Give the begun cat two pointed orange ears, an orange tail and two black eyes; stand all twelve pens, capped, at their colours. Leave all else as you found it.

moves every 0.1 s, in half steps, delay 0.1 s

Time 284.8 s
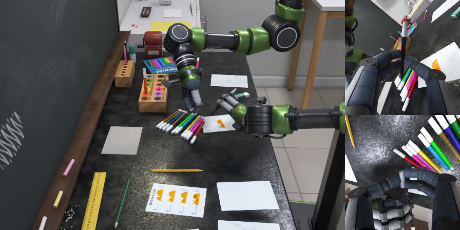C533 R513664504516597483473521594002t500490629i512509630m488510629e584616548 L536661512454507589546587517002t500511644i512491645m488492646e626609426

L505490494468530546500
L496492492474524538500
L485494489481518529500
L480498490488510516500
L478500493494504508500
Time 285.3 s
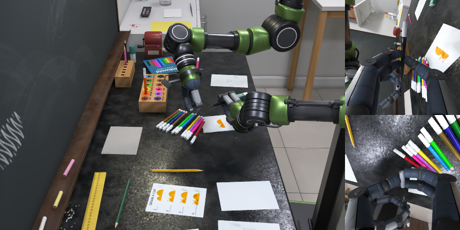C533 R513664504516597483473521594002t500490629i512509630m488510629e584616548 L536659510470515594515598489002t500511644i512491645m488492646e626609428

L485500497
hold
hold
hold
hold
hold
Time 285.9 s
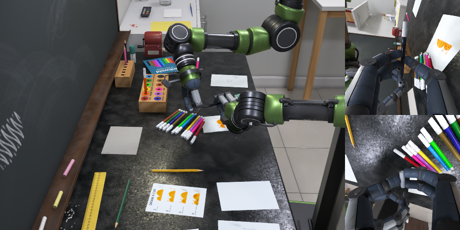C533 R513664504516597483473521594002t500490629i512509630m488510629e584616548 L533659509472516595511598487002t500511644i512491645m488492646e625610430

hold
L503500502
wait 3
L497500498
L491498496499496502500
L485500497499494502500
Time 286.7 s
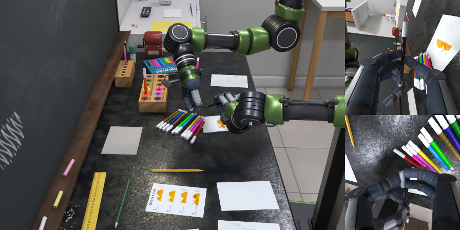C533 R513664504516597483473521594002t500490629i512509630m488510629e584616548 L532660509471516594511598487002t500511644i512491645m488492646e625610430

L486500499498490503500
L487502501498486503500
L492500501498484503500
L490500500499488502500
L490500497
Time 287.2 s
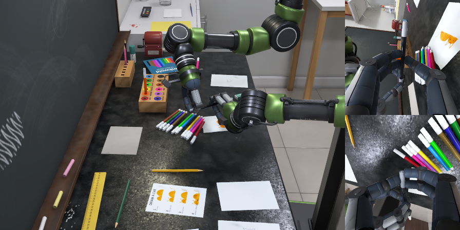C533 R513664504516597483473521594002t500490629i512509630m488510629e584616548 L529660509463517591510598486002t500511644i512491645m488492646e625610429

L488500496
L490500497
L490500500
L495500504
L496500505
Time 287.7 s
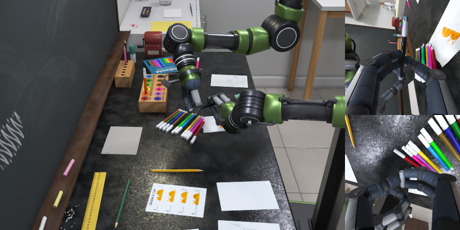C533 R513664504516597483473521594002t500490629i512509630m488510630e583616548 L527660508462517591511598486002t500511644i512491645m488492646e624610429

L496500505
L499500502500504500500
L498498499500508500500
L498498493501512498500
L499498492501512498500
